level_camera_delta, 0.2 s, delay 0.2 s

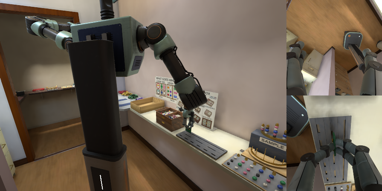R 303 488 867, 6 100 4, 85 -7 52, 0, tips 0 -7 146, 12 9 146, -12 8 147. L -524 -43 1198, 0 100 0, 95 0 -31, 126, tips 0 75 145, 12 -74 147, -12 -74 147. Base. Camera 569, -1 26 97, 100 5 0

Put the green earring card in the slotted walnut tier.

R493436563500501498500t500521488i500485492m500483492 L500500500 B500500500
